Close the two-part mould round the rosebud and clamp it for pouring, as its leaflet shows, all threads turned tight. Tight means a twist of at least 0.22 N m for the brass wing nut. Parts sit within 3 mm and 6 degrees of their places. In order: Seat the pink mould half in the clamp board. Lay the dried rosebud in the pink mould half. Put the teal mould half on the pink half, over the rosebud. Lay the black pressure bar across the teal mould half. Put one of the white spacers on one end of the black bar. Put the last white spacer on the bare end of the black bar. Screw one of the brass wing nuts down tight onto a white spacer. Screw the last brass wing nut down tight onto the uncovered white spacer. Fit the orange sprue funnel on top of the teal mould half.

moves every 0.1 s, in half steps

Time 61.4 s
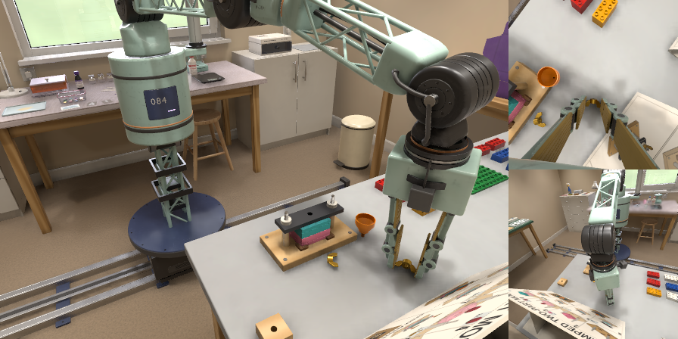C529 R571617366505600507583500444037e496504452

R499422502481500514500
R499432502471500521500
R496434507463500526500
R488430514458500530500
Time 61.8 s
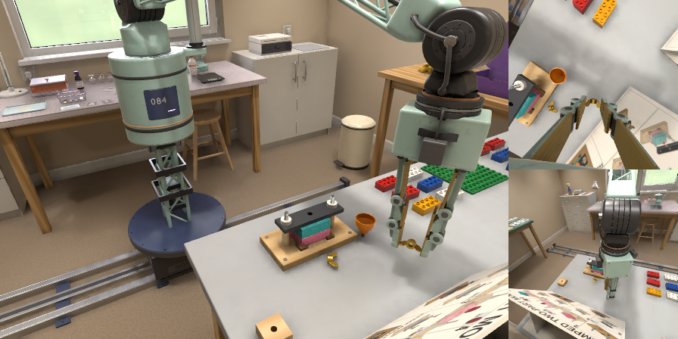C529 R570602367494599489583499444037e501479460

R481432521453498534500
R474446531452498535500
R470458538452500535500
R465474541452502535500
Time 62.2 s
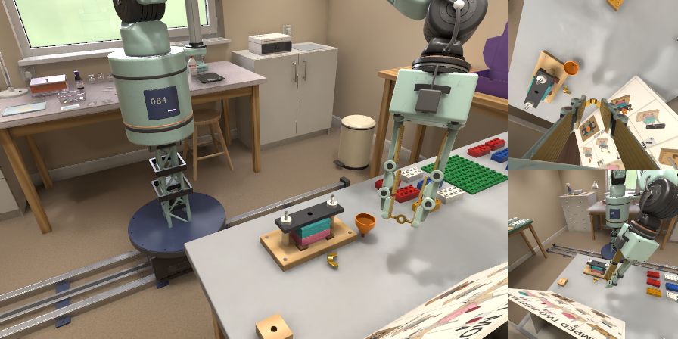C529 R565590372475587458584497445037e510457476

R463484545454502536500
R461492546452502535500
R458496549451502537500
R455500552448502537500
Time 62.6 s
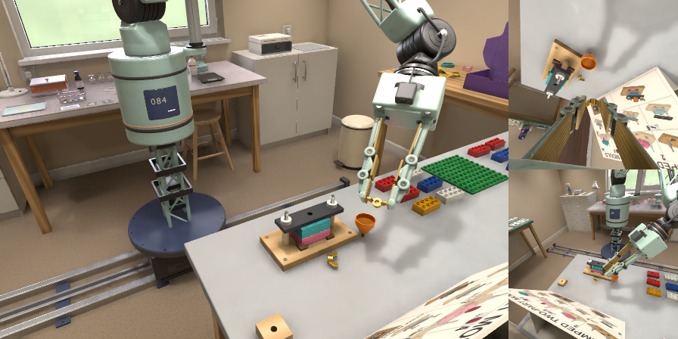C529 R556588382459562433584498446037e520456490

R453500555447502539500
R452504560448502537500
R450512560450504534500
R458524551459504528500
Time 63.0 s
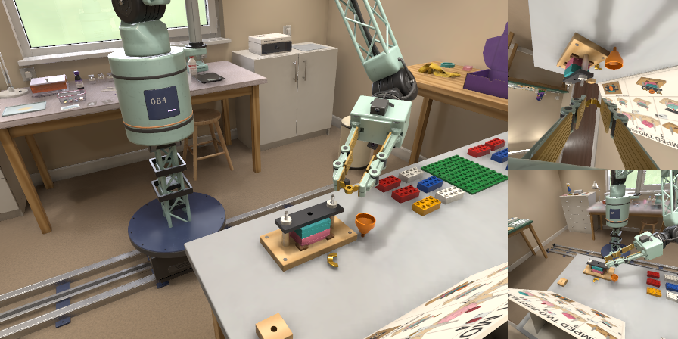C529 R547588392450530419585499448037e531470498

R470536538471504521500
R483532522484504513500
R492518509
hold
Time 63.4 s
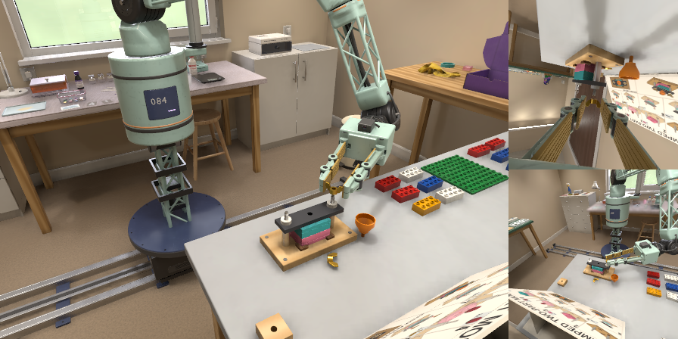C529 R542594399446509416584501446037e535484500

hold
hold
hold
hold
R502502501
